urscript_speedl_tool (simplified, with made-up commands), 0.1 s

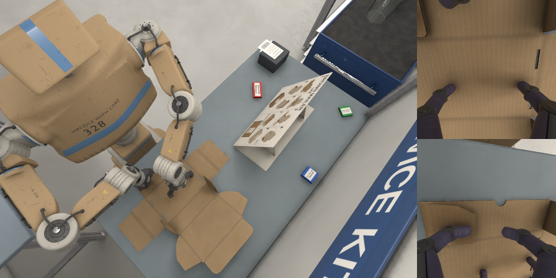R -251 1030 208, 19 96 20, 67 -28 69, 44, tips 0 -31 130, 0 30 130. L -129 1032 173, -1 100 0, 70 1 72, 103, tips 0 60 146, 0 -60 147. Base. Camera 1049, -1 93 36, 100 1 0

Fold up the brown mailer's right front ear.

right: speedl(in_tool([-0.002, -0.053, -0.152, 0.00, 0.00, 0.00]), a=5)
right: rq_move(166)
right: set_thumb([0.000, 0.000, 0.000])
right: set_index([0.000, 0.000, 0.000])
left: speedl(in_tool([0.000, 0.000, 0.000, 0.00, 0.00, 0.00]), a=5)
left: rq_move(44)
left: set_thumb([0.000, 0.000, 0.000])
left: set_index([0.000, 0.010, -0.001])
set_base([0.000, 0.000, 0.00])
